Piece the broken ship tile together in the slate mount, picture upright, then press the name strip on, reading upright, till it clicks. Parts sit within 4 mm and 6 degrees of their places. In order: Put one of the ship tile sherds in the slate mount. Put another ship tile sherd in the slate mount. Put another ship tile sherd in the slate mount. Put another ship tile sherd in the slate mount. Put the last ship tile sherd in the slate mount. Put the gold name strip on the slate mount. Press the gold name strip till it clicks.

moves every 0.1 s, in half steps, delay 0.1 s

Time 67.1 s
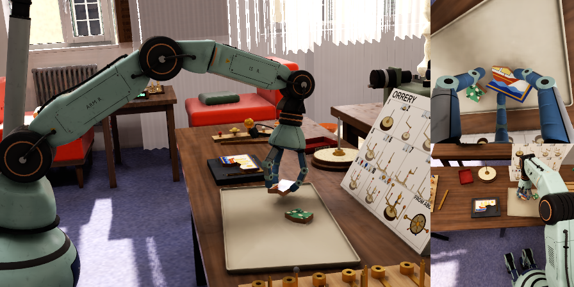C515 R540606544480596483573527563056t500458647i529515649m470515649e470524538

R487482529502532502500
R481492540504542502500
R474496549506554503500
R471498557506562503500
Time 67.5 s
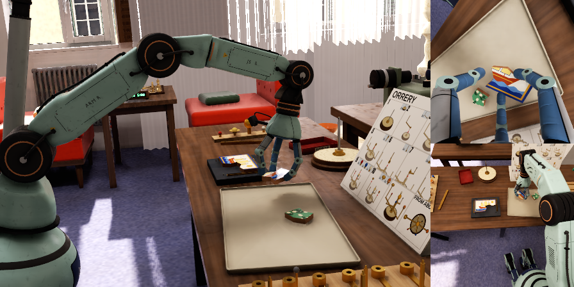C515 R537603552475596491587526542056t500458647i529515649m470515649e469523539

R469500561506568503500
R469500563506570503500
R467498563506570501500
R467498561506568499500
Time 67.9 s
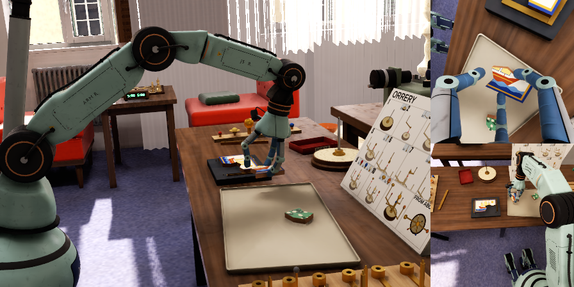C515 R530603566474596508596527494056t500458647i529515649m470515649e464517540

R467498563508568497500
R466500565508570497500
R467500563506570497500
R465498562504570496500
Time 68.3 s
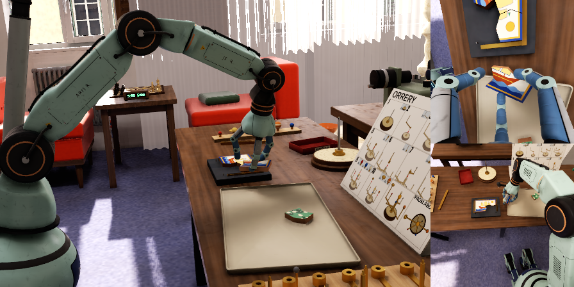C515 R522603582487596526577527442056t500458647i529515649m470515649e455507540

R465498562504568496500
R464498564505568495500
R467500561503566494500
R467500559501564494500
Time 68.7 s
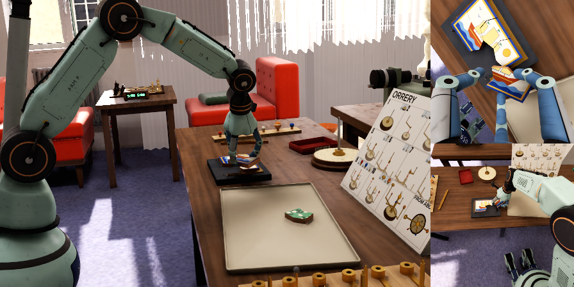C515 R516603595503595531545526415056t500458647i529515649m470515649e445499543

R472502553500556496500
R477506544502548496500
R484512530500536496500
R490516521500524498500
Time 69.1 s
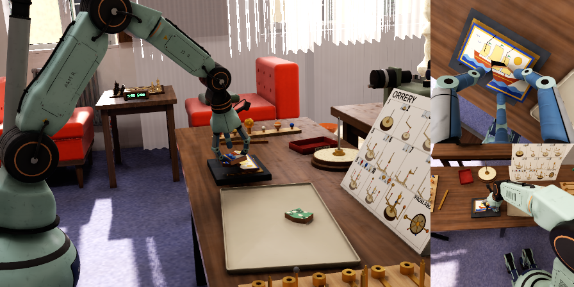C515 R510605606519594527507527404056t500458647i529515649m470515649e440497546

R492514513500512500500
R497510506500504500500
hold
R500502498
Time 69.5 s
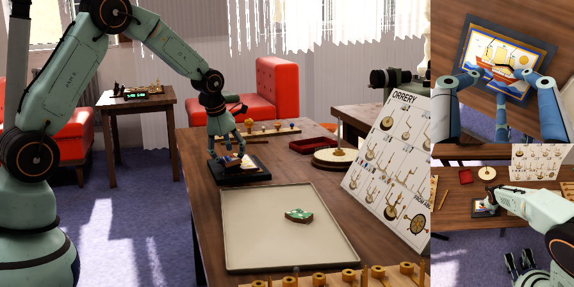C515 R509607608521594526501527404056t500458647i529515649m470515649e440497547

hold
hold
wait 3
R500502500500500502500
R500506500498500504500
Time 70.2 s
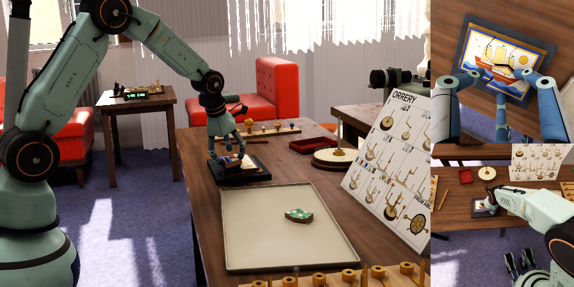C515 R509607608520594526501527404056t500458647i529515649m470515649e440497547

R500508500
R500510500
R500510500
R500508500
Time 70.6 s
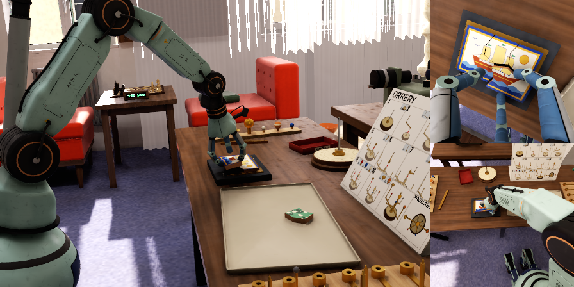C515 R509609608519595525501526403056t500458647i529515649m470515649e441499548

R498504502
R498502504
R498504504
R500508502
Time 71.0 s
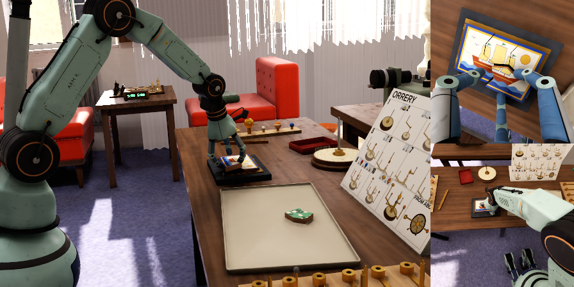C515 R509610608519595525501526403056t500458647i529515649m470515649e442499549

R500508500
R500506500
hold
hold
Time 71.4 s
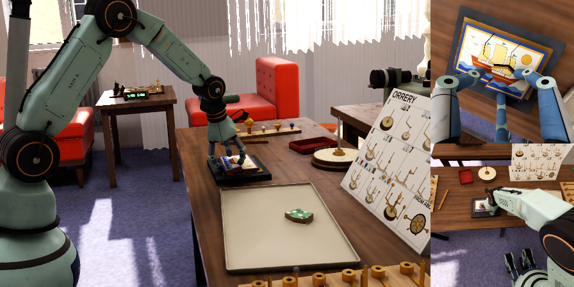C515 R509611608519595525501526403056t500458647i529515649m470515649e442499549

R502502500
hold
hold
hold
hold
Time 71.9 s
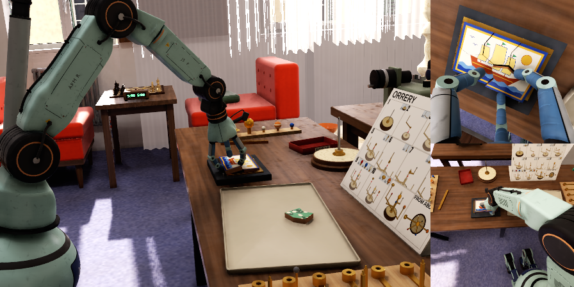C515 R509612608519595525501526403056t500458647i529515649m470515649e442500549

R500494500
R500488500
R500484500
R500486500
